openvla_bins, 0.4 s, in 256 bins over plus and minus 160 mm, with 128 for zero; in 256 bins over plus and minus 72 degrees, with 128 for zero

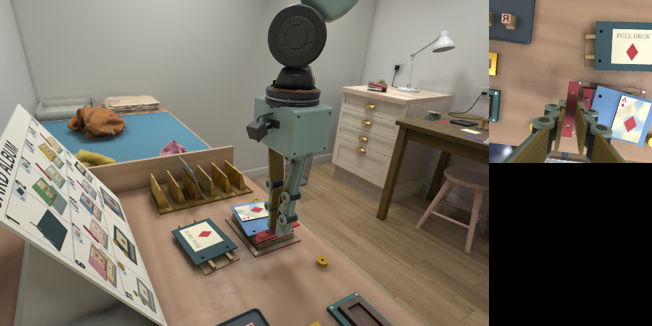R 72 116 572, -3 91 40, -48 -37 80, 16. Base. Camera 1218, 3 -92 -40

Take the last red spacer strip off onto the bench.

129 156 112 128 128 128 19 128 128 128
